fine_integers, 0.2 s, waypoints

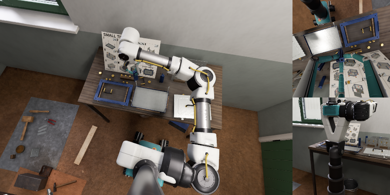R 481 228 251, 0 1 -100, 63 77 1, 15, tips 0 -13 199, 12 7 199, -12 8 199. Base. Camera 44 16 1051, 34 11 -93, 29 -96 0
48132,22804,25054,-10587,-29570,-91,1463,0,-1284,19927,1232,698,19888,-1197,752,19914,0,0,0

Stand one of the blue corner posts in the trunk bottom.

48129,22763,24458,-10570,-29577,-149,0,0,-303,19611,209,-122,19417,-114,-8,19512,3,-3,1
